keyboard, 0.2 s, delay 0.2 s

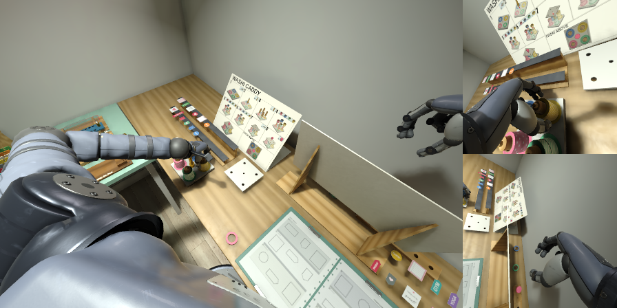R 388 284 254, 1 100 0, -8 0 100, 35, tips 15 22 124, 24 72 125, 7 71 125, -10 40 66, -22 39 60. L -128 657 476, 0 100 0, -34 0 -94, 53, tips 15 -12 124, 24 -80 125, 6 -81 125, -10 -41 65, -22 -40 57. Base. Head 30 52. Camera 726, 0 79 61, 100 0 0

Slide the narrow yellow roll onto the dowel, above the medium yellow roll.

R> x1 L> r13
